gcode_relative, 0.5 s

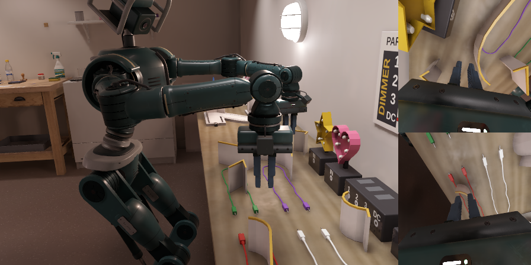R 498 -470 174, 0 0 -100, 100 4 0, 16. L 587 81 125, 0 0 -100, -93 -38 0, 16. Base. Camera 500 -1162 494, -19 94 -28, 98 19 -5

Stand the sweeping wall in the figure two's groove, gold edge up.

M100 (base) -4.8 -30.5 -1.5
